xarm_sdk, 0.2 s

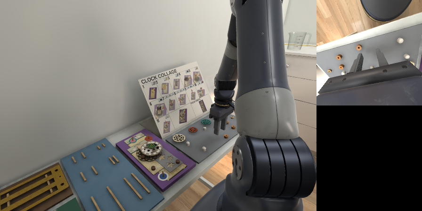R 343 -290 61, 0 1 -100, -2 100 1, 40. Base. Camera -15 310 537, 71 -54 -46, -63 -77 -7
arm.set_servo_cartesian([342.8, -290.0, 61.0, 179.5, 0.0, -179.1])
arm.set_gripper_position(311)
base.move(0.0, 0.0, 0.0)

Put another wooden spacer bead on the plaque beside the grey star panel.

arm.set_servo_cartesian([328.9, -319.5, 56.5, 179.9, -0.2, -179.1])
